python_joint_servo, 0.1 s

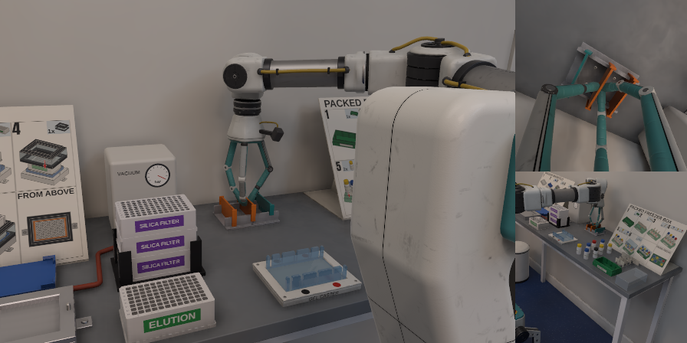R joints 100 17 -98 73 96 -86 -36, 708 -53 43, 0 0 -100, -3 100 0, 1, tips 0 -9 197, 5 3 197, -4 3 197. Torso joints 301. Camera -163 280 413, 88 -37 -30, -37 -93 4
arm.servo_j([1.737, 0.296, -1.702, 1.267, 1.678, -1.501, -0.636])
arm.gripper.move(0.001)
arm.move_thumb(0.000, -0.009, 0.197)
arm.move_index(0.005, 0.003, 0.197)
arm.move_middle(-0.004, 0.003, 0.197)
torso.move(0.301)

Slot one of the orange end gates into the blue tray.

arm.servo_j([1.775, 0.303, -1.677, 1.277, 1.701, -1.546, -0.631])
arm.gripper.move(0.035)
arm.move_thumb(0.000, 0.016, 0.186)
arm.move_index(-0.024, -0.015, 0.180)
arm.move_middle(0.026, -0.015, 0.180)
